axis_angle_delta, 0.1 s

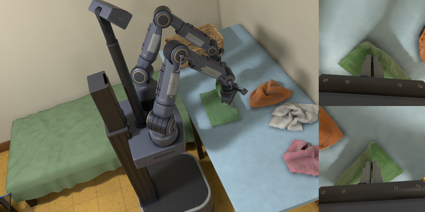R 448 -104 904, 8 7 -99, -73 -68 -11, 3. L 469 115 903, 6 -8 -99, 60 -79 10, 3. Base. Camera 19 -1312 2201, 4 73 -68, 94 -25 -22

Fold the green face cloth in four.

right position: -2.8 0.2 -0.7; rotation: 0.71 -0.69 -0.09 5.4; gripper: 0.4
left position: -2.6 0.3 -0.7; rotation: -0.81 -0.59 -0.09 5.8; gripper: 0.4
base: 0.0 0.0 0.0
